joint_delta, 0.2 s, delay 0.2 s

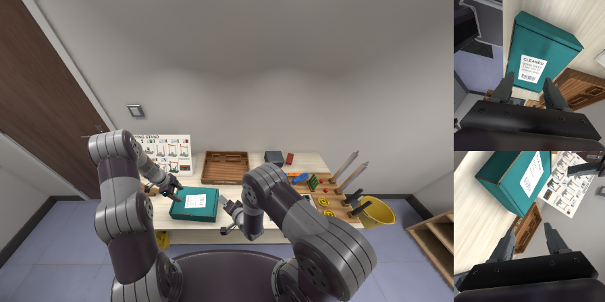R joints -31 11 70 108 0 -67 64, 391 9 197, 72 45 -53, 17 62 76, 60. L joints 21 46 0 111 -142 -36 40, 438 246 187, 1 -38 -92, 100 9 -2, 60. Torso joints 819. Base. Camera 41 2 899, 71 0 -71, 0 -100 0

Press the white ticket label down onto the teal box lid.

L527501494489468482506500 B500500500
